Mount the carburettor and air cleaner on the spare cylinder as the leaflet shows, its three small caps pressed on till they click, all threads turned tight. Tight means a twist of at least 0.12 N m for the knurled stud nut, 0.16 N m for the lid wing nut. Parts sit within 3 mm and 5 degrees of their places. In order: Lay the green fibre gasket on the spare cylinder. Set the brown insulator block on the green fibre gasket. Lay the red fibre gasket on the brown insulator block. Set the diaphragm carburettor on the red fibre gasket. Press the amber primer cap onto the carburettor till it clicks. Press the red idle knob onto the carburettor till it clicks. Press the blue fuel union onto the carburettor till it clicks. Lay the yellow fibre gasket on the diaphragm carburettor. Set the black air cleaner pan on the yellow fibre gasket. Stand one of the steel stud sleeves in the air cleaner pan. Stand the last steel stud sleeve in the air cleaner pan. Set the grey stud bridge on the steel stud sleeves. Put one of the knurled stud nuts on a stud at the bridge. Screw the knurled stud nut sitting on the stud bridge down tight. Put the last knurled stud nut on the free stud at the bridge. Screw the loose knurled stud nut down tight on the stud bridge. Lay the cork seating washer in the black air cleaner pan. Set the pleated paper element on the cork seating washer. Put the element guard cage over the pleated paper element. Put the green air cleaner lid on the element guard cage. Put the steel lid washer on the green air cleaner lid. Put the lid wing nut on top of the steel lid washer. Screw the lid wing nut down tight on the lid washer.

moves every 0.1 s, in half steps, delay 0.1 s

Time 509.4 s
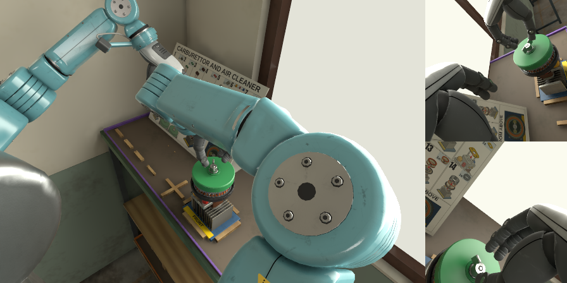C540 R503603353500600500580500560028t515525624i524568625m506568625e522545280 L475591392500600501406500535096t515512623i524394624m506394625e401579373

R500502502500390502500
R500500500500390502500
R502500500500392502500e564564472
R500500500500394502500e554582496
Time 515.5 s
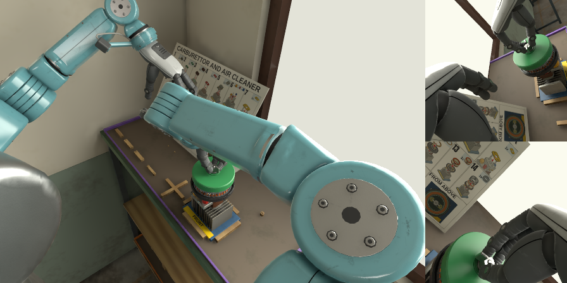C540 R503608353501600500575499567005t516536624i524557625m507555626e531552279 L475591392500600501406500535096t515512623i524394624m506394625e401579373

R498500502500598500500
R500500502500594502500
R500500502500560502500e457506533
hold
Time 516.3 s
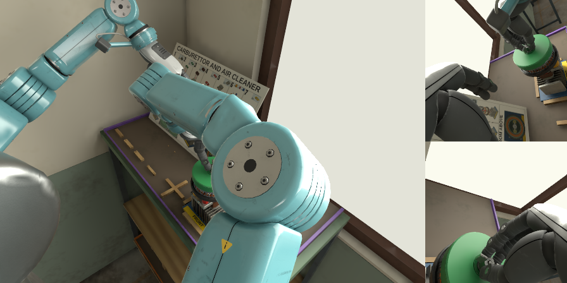C540 R503608353501600500600499498005t515536624i524556625m507556626e515552291 L475591392500600501406500535096t515512623i524394624m506394625e401579373

hold
Rt504518493i498494497m499491495
Rt501505499i499498500m500497499
Rt500499500i500501500m500501500
Rt500499500i500501500m500501500
Rt500499500i500502500m500502500
Rt500499500i500503500m500503500
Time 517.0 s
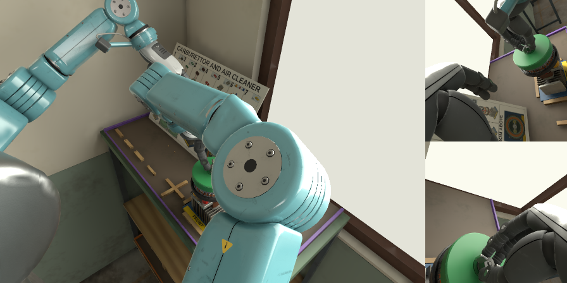C540 R503608353501600500600499498009t514533624i524557625m507557626e515552291 L475591392500600501406500535096t515512623i524394624m506394625e401579373

Rt501495499i500507500m500509499
Rt501491499i500510500m500513499
Rt501493500i500507501m500509500
Rm500504500
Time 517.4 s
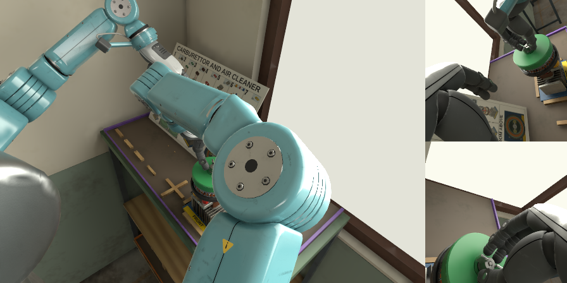C540 R503608353500600500600500498021t515529624i524564625m507565625e515552291 L475591392500600501406500535096t515512623i524394624m506394625e401579373

Ri500501500
Rt500501500m499499500
Rt500501500
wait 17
R500496500
R500480500500498500500
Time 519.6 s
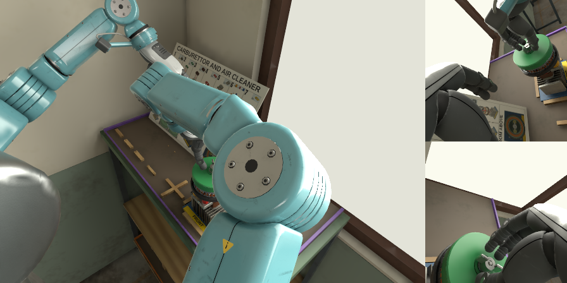C540 R503608353500600500600500498028t515525624i524568625m506568625e515552291 L475591392500600501406500535096t515512623i524394624m506394625e401579373

R502466500500488500500
R502474500500450500500
R502490500500410500500
R502498500500392500500e581502437
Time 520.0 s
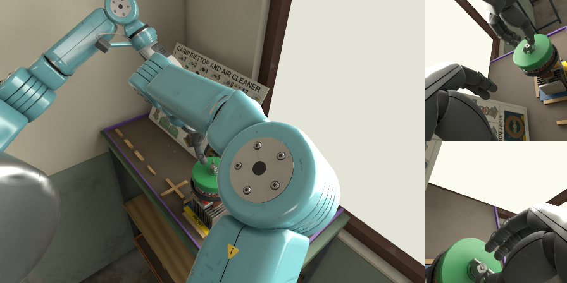C540 R503603353500600500599500515028t515525624i524568625m506568625e518550288 L475591392500600500406500535096t515512623i524394624m506394625e401579373

R500500500500388500500
R498500500500388500500e585534438
R500502500500388502500
R502500500500390502500e572558454
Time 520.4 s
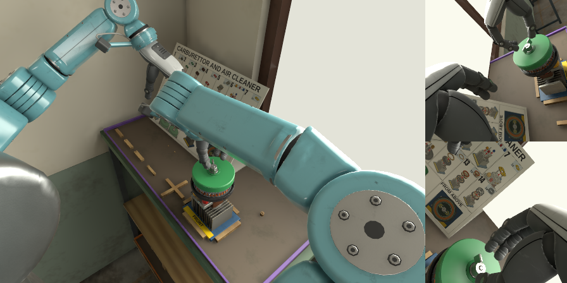C540 R503603353501600500556500583028t515525624i524568625m506568625e535553275 L475591392500600501406500535096t515512623i524394624m506394625e401579373

R502500500500392502500
R500500500500392502500
R502502502500394502500e529582520
R502502502498392500500
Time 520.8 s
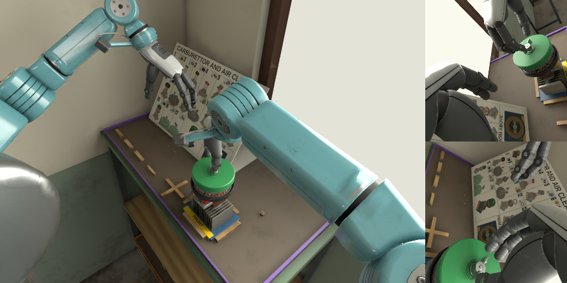C540 R503603353501600500478500598028t515525624i524568625m506568625e548566269 L475591392500600501406500535096t515512623i524394624m506394625e401579373

R502502502498388500500
R500500500500388500500
R498502500500388500500e449518577
R498506500498396500500e435496577
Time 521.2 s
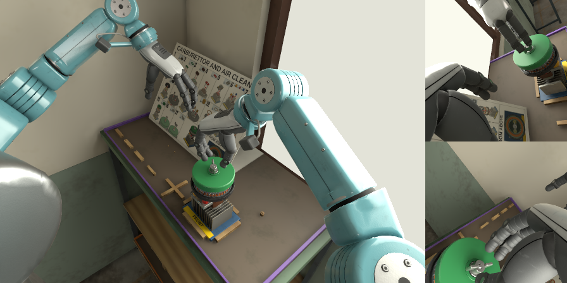C540 R504603353501600500414500551028t515525624i524568625m506568625e546579280 L475591392500600501406500535096t515512623i524394624m506394625e401579373

R500510500498410500500
R500520500500442500500
R500532500t500501500i500499500m500498500
R500524500t500505500i500496500m500495500
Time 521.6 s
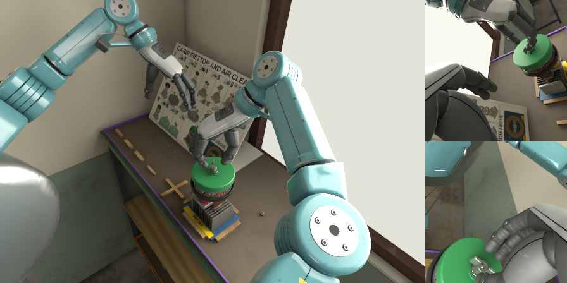C540 R504605353499600501401499490028t515525624i524568625m506568625e535580293 L475591392500600501406500535096t515512623i524394624m506394625e401579373

R500510500500500498500
Rt500504500i499496500m500495500
Rt500504500i499496500m500495500
Rt500504500i500496500m500495500
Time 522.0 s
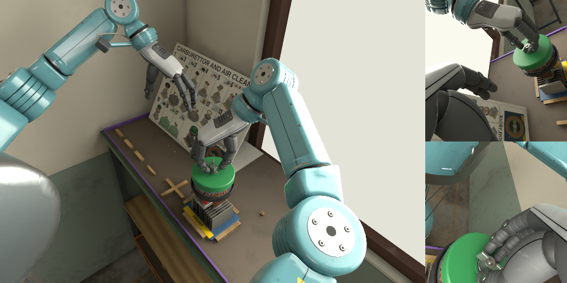C540 R504608353500600501401500488019t515530624i524564625m506564625e535582294 L475591392500600501406500535096t515512623i524394624m506394625e401579373

Rt500504500i500496500m500495500
Rt500504500i500496500m500495500
Rt500504500i500496500m500495500
Rt500502500i500501500m500500499
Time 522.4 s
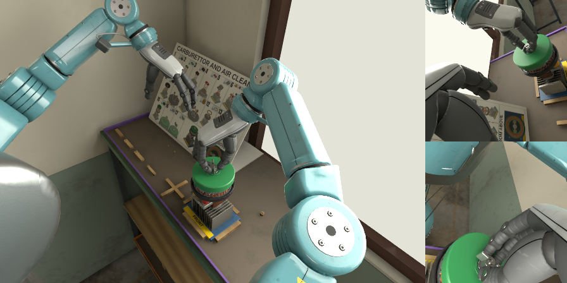C540 R504608353500600501401500488010t515534624i524560625m506558626e535582294 L475591392500600501406500535096t515512623i524394624m506394625e401579373

Rt500507498i499497499m500496498
Rt501517493i498492497m500491495
R500500500500502500500t503525489i498487495m499487493
R500500500500538500500
R500500498500586498500m499487493e566496431
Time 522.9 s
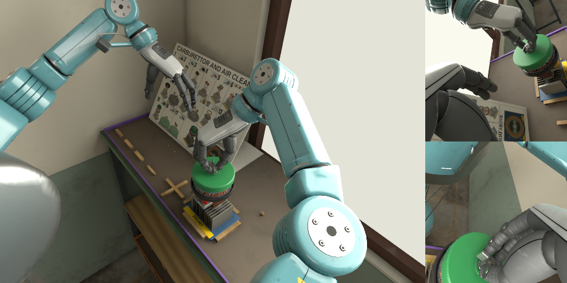C540 R504608353500600500400500492005t515537624i524558625m506557625e535582293 L475591392500600500406500535096t515512623i524394624m506394625e401579373

R500498498500612500500m500488495
R500498498500614502500
R500498498501578504500e531478442
hold
